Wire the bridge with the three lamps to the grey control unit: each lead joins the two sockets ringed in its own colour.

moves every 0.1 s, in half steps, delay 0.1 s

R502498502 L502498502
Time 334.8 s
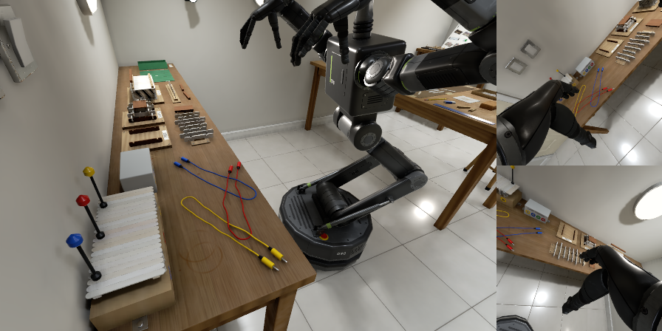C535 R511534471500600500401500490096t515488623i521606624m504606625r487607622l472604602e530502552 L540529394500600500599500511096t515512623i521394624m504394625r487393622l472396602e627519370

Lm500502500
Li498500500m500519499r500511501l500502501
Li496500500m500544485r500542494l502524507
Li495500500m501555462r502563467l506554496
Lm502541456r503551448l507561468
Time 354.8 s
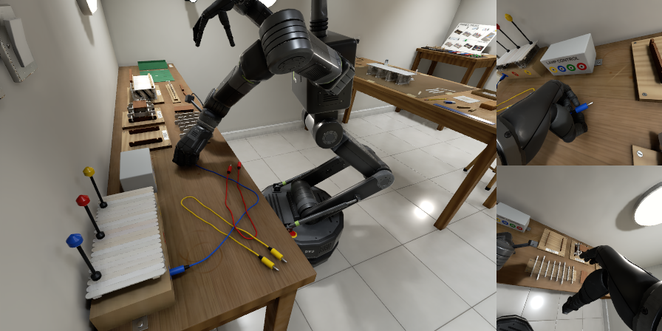C535 R471534476500600500400500491096t515488623i521606624m504606625r487607622l472604602e492502556 L450615414481597512556501583004t517467606i518440608m507456574r490459566l478461559e519520387

Lt500498500i500505500
Lt500502500i500501500
Lt501499498i501502498m500500499r500500499
Lt501495497i501504497m500500497r500500497l501500497
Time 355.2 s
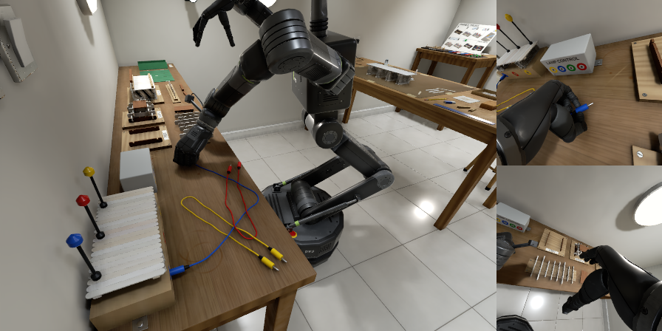C535 R471534476500600500400500491096t515488623i521606624m504606625r487607622l472604602e492502556 L450615414481597512556501583002t517467606i518442608m507456574r490459566l478461559e519520387

Lt501493497i501506497
Lm500500497r500500497
Lt500494498i501507498m500500497r500500497l501499498
Lt500496499i501504499m500500497l501499498
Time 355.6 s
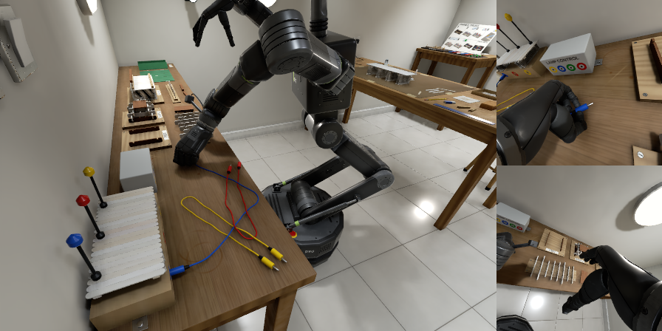C535 R471534476500600500400500491096t515488623i521606624m504606625r487607622l472604602e492502556 L450615414481597512556501583000t518465605i519443607m507456570r491460563l479461556e519520387

Lt500497499m500500497r499500497l500500498
Lt501496498m500500497r499500497l500500498
L502492500502498500500t501494498i501505498m500500497l500500498
L503478496504494501500i501506497m500500497r500499497l500499498
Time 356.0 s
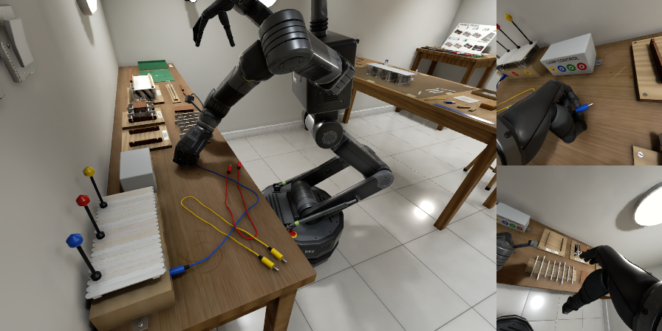C535 R471534476500600500400500491096t515488623i521606624m504606625r487607622l472604602e492502556 L450615414481597512555500583000t518465606i519443608m507456566r490460559l479460553e520520387

L504464490510480500500
L507456481516462499500t500497499i500503498m500499498l500499499
L509460469523448497500t500498499i500502499m500499499r500498499
L510468463523446497500m500499501r500499500
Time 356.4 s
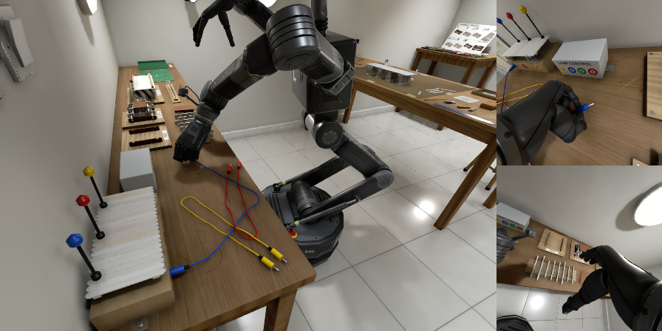C535 R471534476500600500400500491096t515488623i521606624m504606625r487607622l472604602e492502556 L451608410478596518534490593001t518465606i519443608m507455563r490458557l478459552e524518385

L509478459523444497500l500500501
L507484457525446498500r500500501
L505492456525446498500
L503500458525444498500
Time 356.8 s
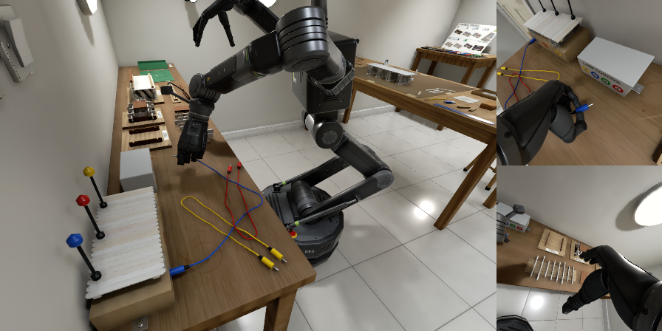C535 R471534476500600500400500491096t515488623i521606624m504606625r487607622l472604602e492502556 L452605402472593524501475597002t518466606i519443608m507455565r490458557l478459552e527518382

L498510463521448497500
L491518470519454497500
L489518480514468498500
L493510493506484499500i500503498
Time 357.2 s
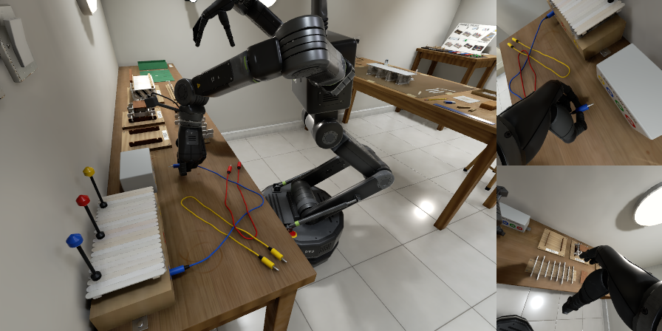C535 R471534476500600500400500491096t515488623i521606624m504606625r487607622l472604602e492502556 L450607395465590527467461586002t518466606i519443608m507455565r490458558l478459553e527522381

L500500500
hold
hold
hold
